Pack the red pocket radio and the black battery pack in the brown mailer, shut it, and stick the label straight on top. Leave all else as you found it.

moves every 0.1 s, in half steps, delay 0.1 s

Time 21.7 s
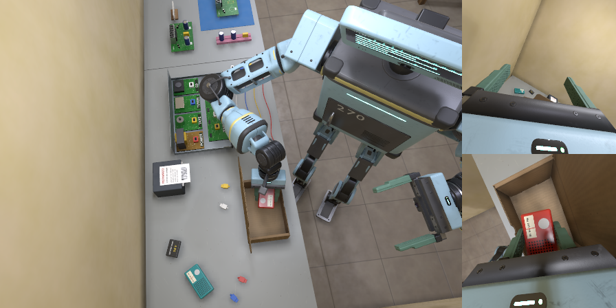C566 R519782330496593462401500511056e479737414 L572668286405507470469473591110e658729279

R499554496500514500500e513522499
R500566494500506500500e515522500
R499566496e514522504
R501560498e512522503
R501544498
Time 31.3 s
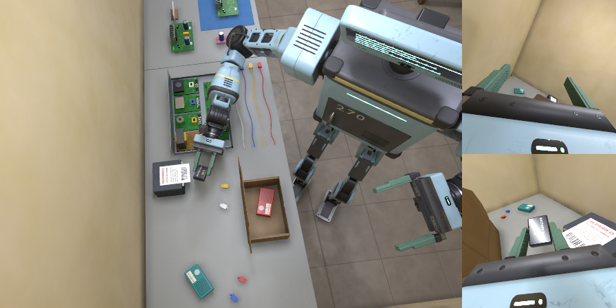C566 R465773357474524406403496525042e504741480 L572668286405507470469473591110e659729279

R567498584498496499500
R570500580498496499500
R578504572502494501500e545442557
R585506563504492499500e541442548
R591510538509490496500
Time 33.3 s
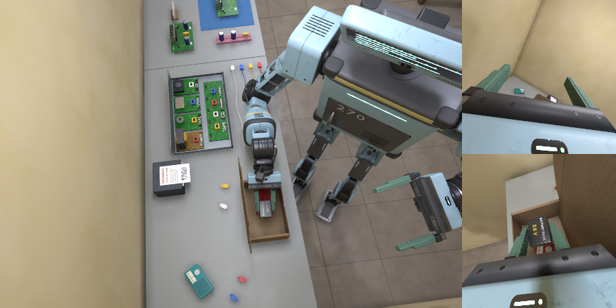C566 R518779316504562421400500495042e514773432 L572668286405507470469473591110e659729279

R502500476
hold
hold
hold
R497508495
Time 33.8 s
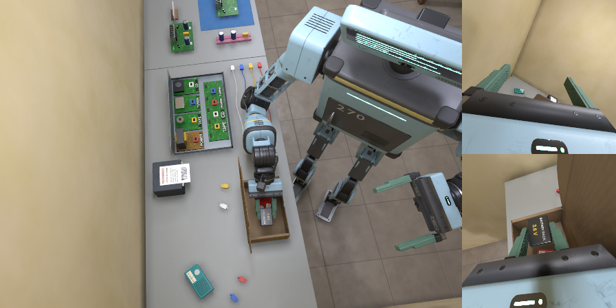C566 R518779313504562422400499494042e513773428 L572668286405507470469473591110e659729279

R496518491
R495534486498498499500
R497546487
R499558489
R500564492
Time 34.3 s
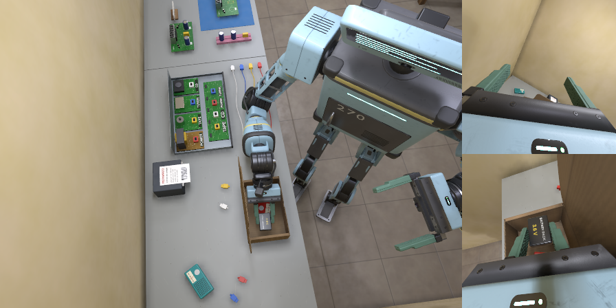C566 R517789310505562422400499493042e515774428 L572668286405507470469473591110e659729279

R500562494
R502554494
R501540496
R501528498
R500514500
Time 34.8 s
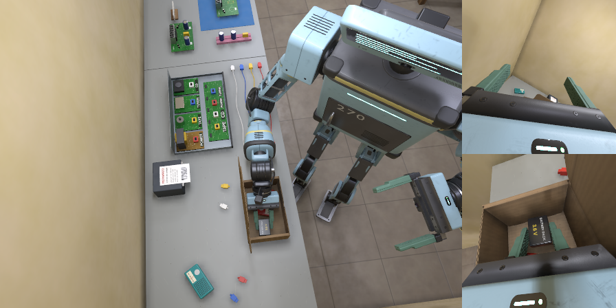C566 R518802309505562421400499493042e519776429 L572668286405507470469473591110e659729279

R500508500500500500515
hold
hold
hold
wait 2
R499486502
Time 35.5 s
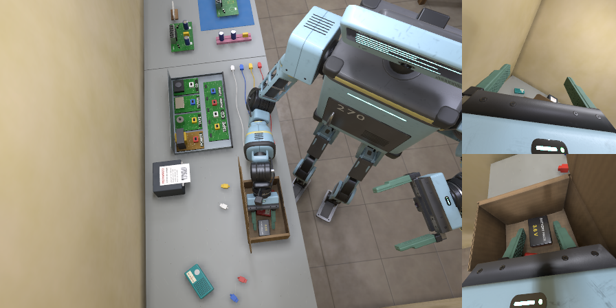C566 R518803309505562421400499493057e519776429 L572668286405507470469473591110e659729279

R499470504
R498448508
R499432512
R501422513
R502422515496498499500
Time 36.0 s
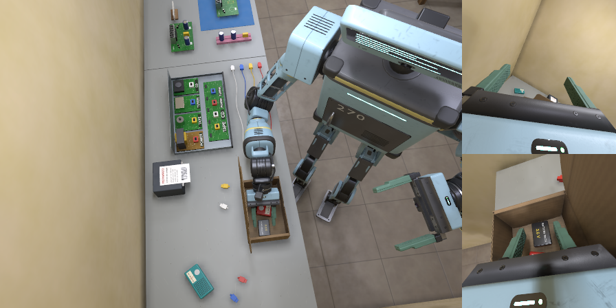C566 R517791311505562421400499494057e516774429 L572668286405507470469473591110e659729279

R504432524490492497500
R512448534484488498500
R518464542478484496500
R523478547472480495500
R524490550470478494500
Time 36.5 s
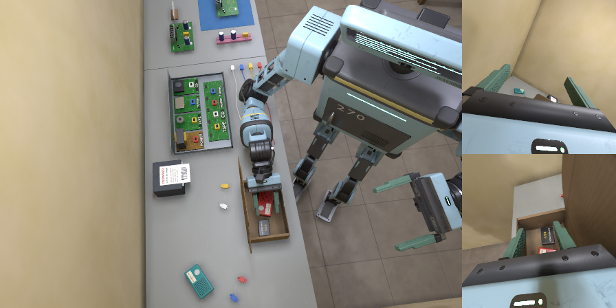C566 R521776319514551415401500484057e511770442 L572668286405507470469473591110e659729279

R524496550471478492500
R521496547473480493500
R519498540477482492500
R516500533481486493500
R510500525485490494500e460452519
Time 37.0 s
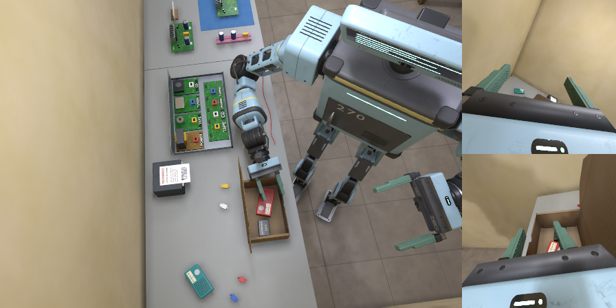C566 R527775331533528410406500466057e500755458 L572668286405507470469473591110e659729279

R508500519491494496500e479472511
R507498512493494496500e492488508
R506496510494496498500e506500508
R502498507496498499500e514508510
Re511508505
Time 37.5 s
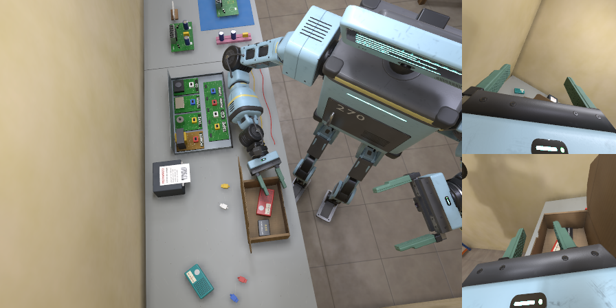C566 R528775336538520410408499461057e498752461 L572668286405507470469473591110e659729279

hold
hold
B499500499
B496499489
B491497472
B485496455
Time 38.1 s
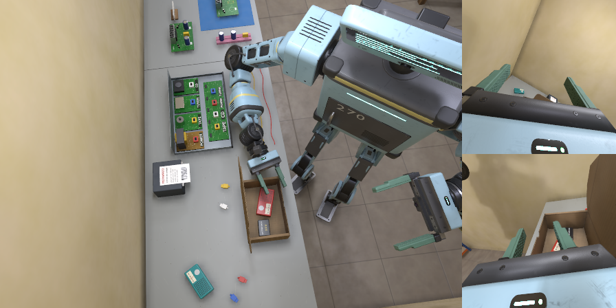C566 R527775338537519409407500463057e502753467 L570668288404507472471473592110e655729279

B481496444
B481496442
B483496449
B488497463
B494498482
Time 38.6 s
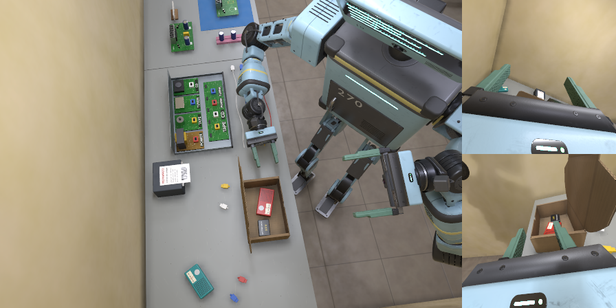C566 R521774365518519404402500481057e520753495 L554668307401507491489473596110e635729282

hold
hold
hold
hold
hold
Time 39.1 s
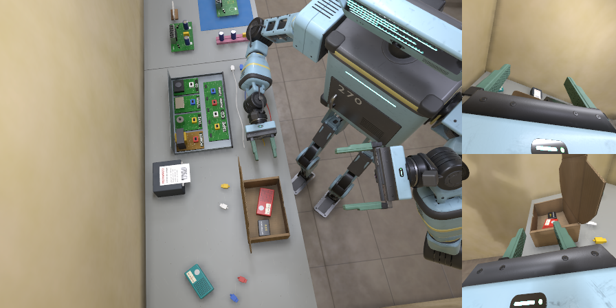C566 R521775366517519403401500483057e520753495 L552668308401507492491473596110e635729282

hold
hold
R498504501498504501500 L503502497502504499495
R493510504493508504500 L505504495503508497488
R488518505488516507500 L507512487503512495500
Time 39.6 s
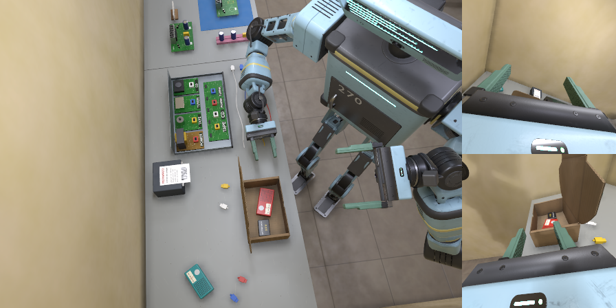C566 R520775367515518403401499485057e524755496 L553669308400508494492472596098e636730282

R484524506485522511500 L508518484506518491493
R482528506484526512500 L510528478507522489500
R480526505484530512497 L509538473505524489491
R481520501486532513500 L502552469504526486500
R480516497490534514500 L496562466504528486493
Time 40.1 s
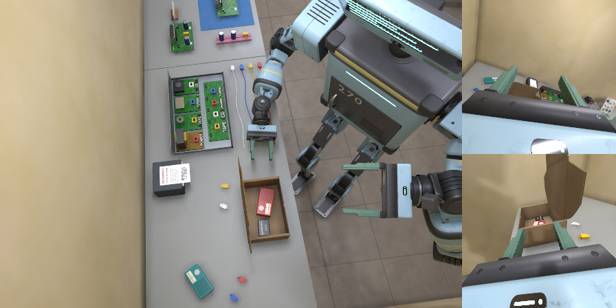C566 R517781368495506400401489504053e549768494 L554675303402516511505468595082e643733282

R481510493495532513500 L489576462502526486500
R484504492497530510500 L485586461497524487494
R487498488500528508500 L480592464495524488500e500528516
R489492485501526504500 L476592467493522488493e490526516
R492482481502520501500 L471590470492520490500
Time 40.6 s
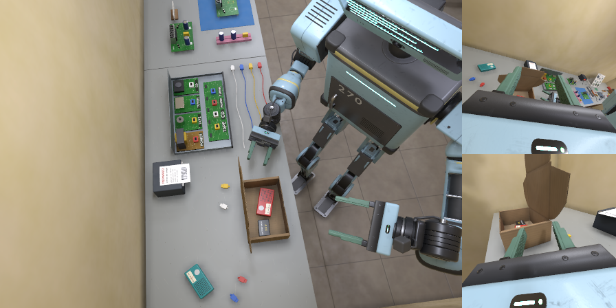C566 R512783366465499406409479535054e571776483 L551698293411528536526466591063e646742286

R493484488505518497500 L468588471490518491494
R489488495509518496500e377476520 L466590473489516493500
R491488494512516493500 L463592474489516495496
R492484492511514490500 L461594475486516496500
R492482492512512487500 L458592479485516496500
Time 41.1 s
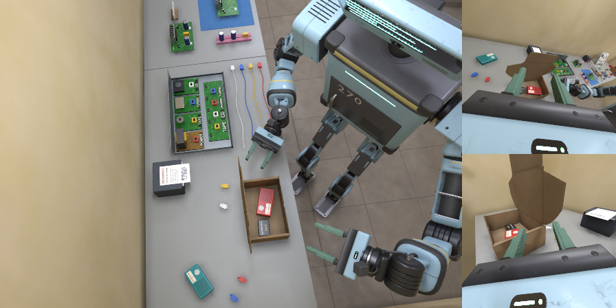C566 R510779363451505413414479547054e547772487 L543720286419537546538471588052e643745289

R489480493514512485500 L454594480485514496500
R489480495515512483500 L451592483484514498500
R488480497516510479500 L448592486484514500500
R487480501517510475500 L445590490481514501500
R486482507517508473500 L440586493481514501500
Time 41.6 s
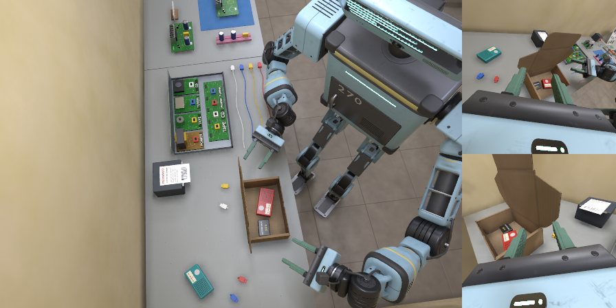C566 R507773362443526422418486555054e533770480 L529747281428546552551484584052e629746292

R485484509518508472500 L439582497481514501500
R484486512518508472500 L442574501481512503500
R486488513517508473500 L450564503483510504500
R489492510513504481500 L462544503487508503500
R494496507507502487500 L477526502492504500500
